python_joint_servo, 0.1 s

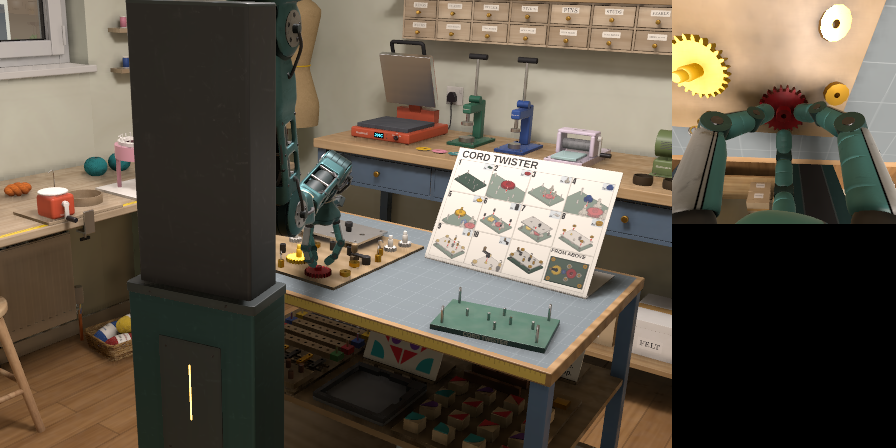R joints -1 4 100 30 -77 130, 445 59 46, 0 -1 -100, -63 -78 0, 26, tips 0 -21 153, 18 11 152, -18 11 152. Torso joints 812. Base. Camera -1104 -643 651, 88 37 -29, 40 -92 2
arm.servo_j([-0.016, 0.066, 1.747, 0.525, -1.350, 2.269])
arm.gripper.move(0.026)
arm.move_thumb(0.000, -0.021, 0.153)
arm.move_index(0.018, 0.011, 0.152)
arm.move_middle(-0.018, 0.011, 0.152)
torso.move(0.812)
base.move(0.000, 0.000, 0.000)

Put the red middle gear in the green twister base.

arm.servo_j([-0.015, 0.060, 1.703, 0.532, -1.305, 2.241])
arm.move_index(0.019, 0.011, 0.152)
arm.move_middle(-0.019, 0.011, 0.152)
